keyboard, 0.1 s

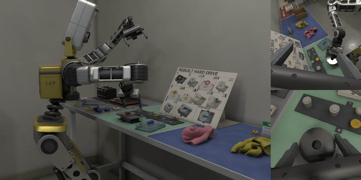R -16 377 1779, 18 80 57, 95 0 -31, 91. L 11 0 1921, 30 53 -80, -92 39 -8, 110. Base. Camera 1259, 0 16 99, 100 0 0

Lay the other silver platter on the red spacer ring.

R> a10 f2 s7 q1 x3
